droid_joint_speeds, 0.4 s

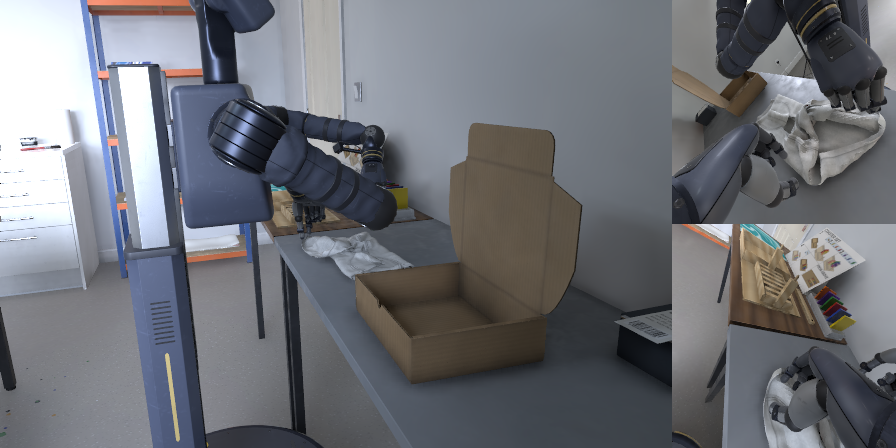R joints 57 -15 -93 103 28 -83 60, 267 257 47, 0 0 -100, 59 81 0, 19, tips 15 23 124, 15 70 125, 6 44 74, -10 40 66, -22 40 59. L joints 86 61 -96 99 123 -72 -83, 444 238 94, 0 0 -100, 38 92 0, 18, tips 15 -24 124, 15 -70 126, 7 -44 74, -10 -40 66, -21 -40 59. Torso joints 638. Base. Camera -38 -1119 433, 27 93 -25, 96 -28 -4

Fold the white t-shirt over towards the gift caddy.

[-0.17, -0.05, -0.14, -0.08, -0.28, -0.16, 0.35, 0.80, 0.000, 0.000, 0.000, 0.000, 0.000, 0.000, 0.000, 0.000, 0.000, 0.000, 0.000, 0.000, 0.000, 0.000, 0.000, 0.00, 0.00, 0.00, 0.00, 0.00, 0.00, 0.00, 0.80, 0.000, 0.000, 0.000, 0.000, 0.000, 0.000, 0.000, 0.000, 0.000, 0.000, 0.000, 0.000, 0.000, 0.000, 0.000, 0.000, 0.000, 0.000, 0.000]
